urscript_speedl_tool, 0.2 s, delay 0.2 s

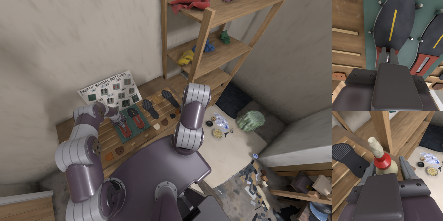R 186 856 554, 18 50 85, 98 0 -21, 66. L -362 856 369, -3 100 5, 83 0 56, 11. Base. Camera 906, 1 86 51, 100 -1 0

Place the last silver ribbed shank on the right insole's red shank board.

speedl(in_tool([0.000, 0.001, 0.000, 0.00, 0.00, 0.00]), a=5) # right
rq_move(152) # right
speedl(in_tool([-0.001, 0.002, -0.001, 0.00, 0.00, 0.00]), a=5) # left
rq_move(198) # left
set_base([0.000, 0.000, 0.00])
